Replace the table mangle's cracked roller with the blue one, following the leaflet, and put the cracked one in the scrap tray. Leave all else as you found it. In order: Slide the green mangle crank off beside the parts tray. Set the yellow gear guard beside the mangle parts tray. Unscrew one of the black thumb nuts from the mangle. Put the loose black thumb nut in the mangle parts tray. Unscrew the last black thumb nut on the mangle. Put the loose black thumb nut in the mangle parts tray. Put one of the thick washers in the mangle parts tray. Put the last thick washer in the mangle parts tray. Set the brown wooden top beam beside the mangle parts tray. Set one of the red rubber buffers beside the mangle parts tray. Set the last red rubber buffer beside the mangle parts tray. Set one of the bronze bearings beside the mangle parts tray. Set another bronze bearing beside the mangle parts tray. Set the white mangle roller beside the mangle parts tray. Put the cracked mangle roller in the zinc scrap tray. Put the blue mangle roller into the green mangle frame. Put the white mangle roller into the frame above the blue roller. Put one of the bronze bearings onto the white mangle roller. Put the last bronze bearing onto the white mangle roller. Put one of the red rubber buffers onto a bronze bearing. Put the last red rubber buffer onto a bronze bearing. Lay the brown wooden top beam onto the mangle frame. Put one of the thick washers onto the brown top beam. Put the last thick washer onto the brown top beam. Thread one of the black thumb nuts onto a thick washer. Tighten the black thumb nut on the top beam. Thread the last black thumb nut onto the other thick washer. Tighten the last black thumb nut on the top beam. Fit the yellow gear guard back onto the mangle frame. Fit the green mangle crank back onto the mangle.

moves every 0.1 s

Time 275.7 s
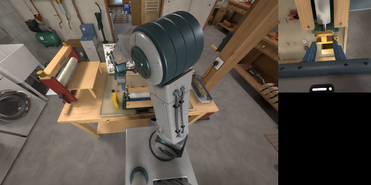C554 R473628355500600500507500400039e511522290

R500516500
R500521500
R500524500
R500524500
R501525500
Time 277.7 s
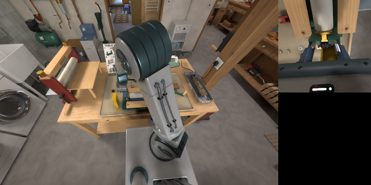C554 R474646355500600500507500400050e503527297

R501457500
R501458500500501500500
R501467501
R502480508499506500492e502498495
R505492520500515500500
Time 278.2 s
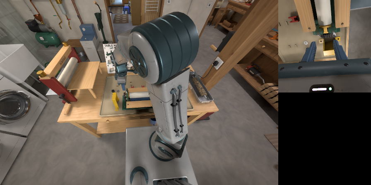C554 R474629357500600500500500400042e510523291

R509505532500525499500
R513516543499535499500
R514526546499540500500
R513535544500542500500
R511542537500542499500
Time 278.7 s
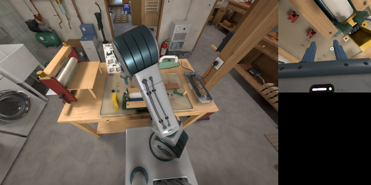C554 R481641378501600499438500421042e498532305

R509548530500542499500e470534534
R507552526500542500500e472536532
R507553523500541500500e476538531
R506547520500537500500e481536528
R505537517500530500500e487529522
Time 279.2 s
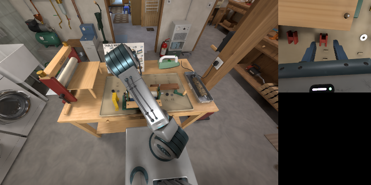C554 R484667391501600497402501481042e485551322

R503523511500519501500e493519514
R502510505501508501500e497508506
Re499501500
hold
hold
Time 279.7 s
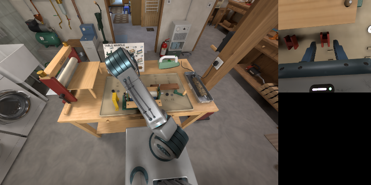C554 R485671393500600498400500493042e483556326

R500508502501500500500
R499516503502500500500
R499522502
R499521502501500500500
R500517501
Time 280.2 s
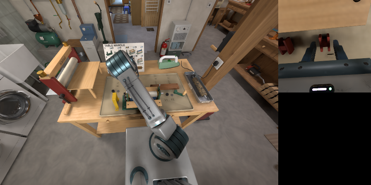C554 R485679394500600500400500493042e482560329

R500512500
R500506499
R501502500
hold
R500500500500500500460
R500500500500500500460
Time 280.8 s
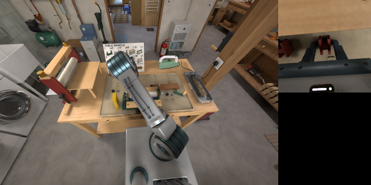C554 R485682394500600500400500493042e482562330

R500500500500500500460
hold
R500499500
R500493500
R500485500
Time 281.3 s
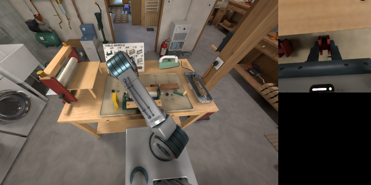C554 R485681394500600500400500493024e482561329

R501476500
R500470499
R500471499
R500477500
R500488500
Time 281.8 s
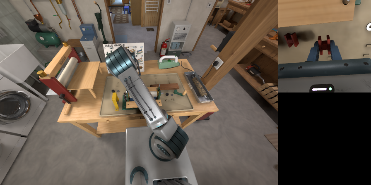C554 R485668394500600500400500493024e484554325

R500496500
hold
hold
hold
R499490494
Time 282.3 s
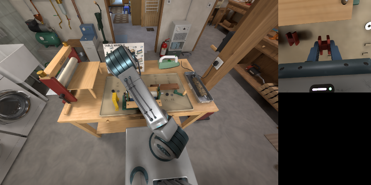C554 R485667394500600500400500493024e484554324

R498479487
R497466480e502477473
R496460475
R495457472
R495457471
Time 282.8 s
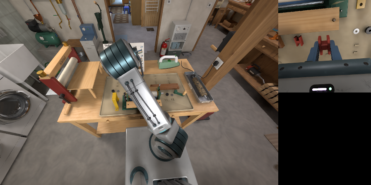C554 R483650384500600500400500493024e487541310

R495460468
R494463465
R493466461
R493470460e522478463
R494477463e521482469
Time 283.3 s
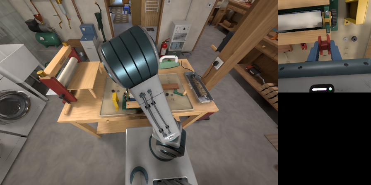C554 R479631365500600501400500493024e497527291

R495485469e518487477
R497496480
R498503490
R499504496
R499502499
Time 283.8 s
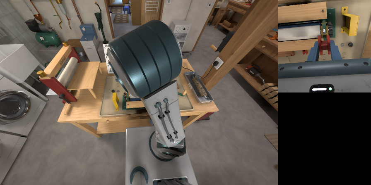C554 R478629355500600500400500493024e502524284

R500500500
hold
hold
R500503500
R500506500
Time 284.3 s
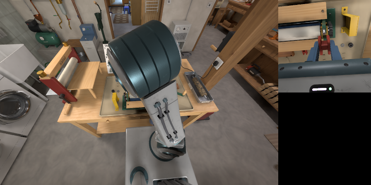C554 R478629356500600500400500493024e502524284

R500508500
R500510500
R501515500
R501520500
R500523500
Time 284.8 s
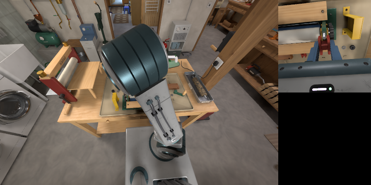C554 R478637355500600500400500493024e498526286

R500524500
R500522500
R500518500
R500513500
R500509500
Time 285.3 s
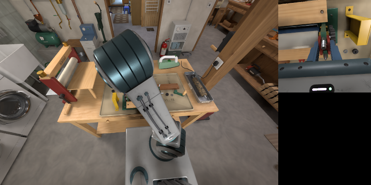C554 R478647355500600500400500493024e493529291

R500505500
hold
hold
hold
hold
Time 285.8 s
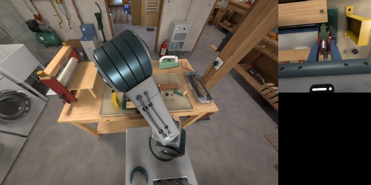C554 R478647356500600500400500493024e493530291

R500502500500500500515
R500502500500500500513
hold
hold
R501494500
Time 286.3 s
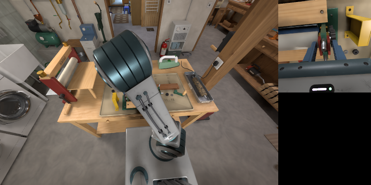C554 R478648355500600500400500493037e493530291

R500482500
R501472501
R503469503e513492489
R507473508
R512482514
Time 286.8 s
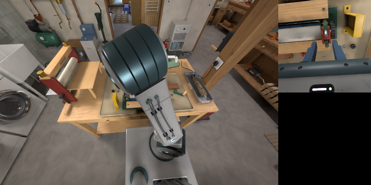C554 R480634358500600500400500493037e499526287

R518493521499500500504
R524505528
R527514533
R530522535
R529528534
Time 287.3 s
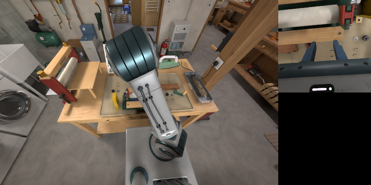C554 R493640373500600499400500493041e496530299

R528532533501500500500
R526534532
R525536530
R524539528e497528539
R522540525
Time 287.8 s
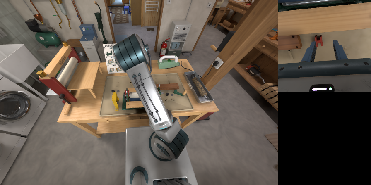C554 R505657387500600499400500493041e494543320

R518537521
R513531515
R508521509
R503509504
hold
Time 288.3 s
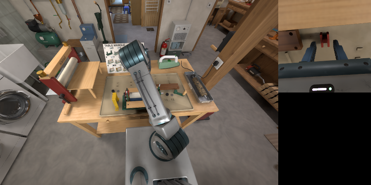C554 R511671394500600499400500493041e495552331

hold
hold
R500508501
R500517503
R500523503
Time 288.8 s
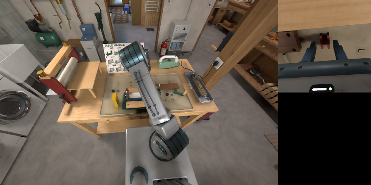C554 R511675395500600499400500493041e495554333

R500522502501500499500
R500517500
R500512500
R500506500
hold
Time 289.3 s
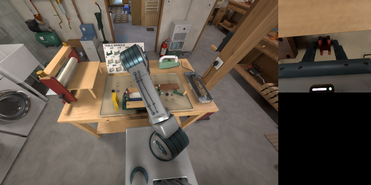C554 R511682395501600500400501493041e494559337

hold
R500500500500500500460
R500500500500500500460
R500500500500500500460
hold
R500498500
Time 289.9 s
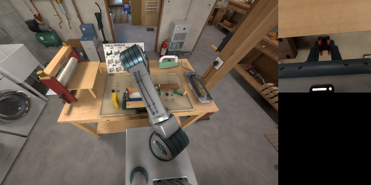C554 R511682395501600500400501493024e494559337

R500493500
R500485500
R500476500e499488489
R501470500e499485487
R500472500e500486488
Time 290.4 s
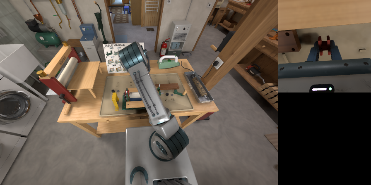C554 R511673395501600500400501493024e494554333

R500478500e501489490
R500488500e501494494
Re500498498
R500499500
hold
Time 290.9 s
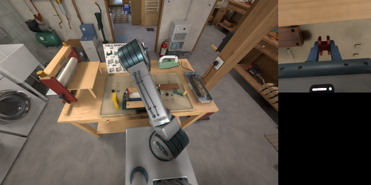C554 R511667396501600500400501493024e495551330

hold
R504489494
R510477488
R517466480
R522461474
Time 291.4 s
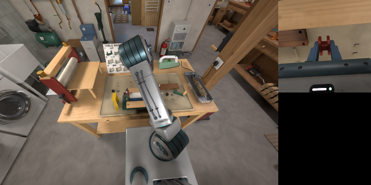C554 R514659391501600500400501493024e498544324

R523458472
R523455472499500500500e518470465
R522454473e519473463
R522455473e523474462
R525461469e528475461
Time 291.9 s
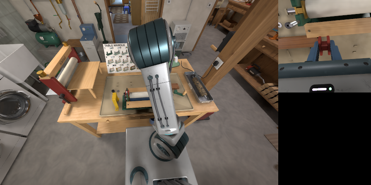C554 R526636377500600500400500493024e509528305

R529468466499499500500e532477461
R529480466e532483465
R527491469e529488471
R519501478e518493484
R510507488
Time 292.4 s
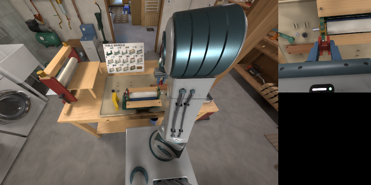C554 R539627361500600500400500492024e523520289

R504506496
hold
hold
R500500500
hold
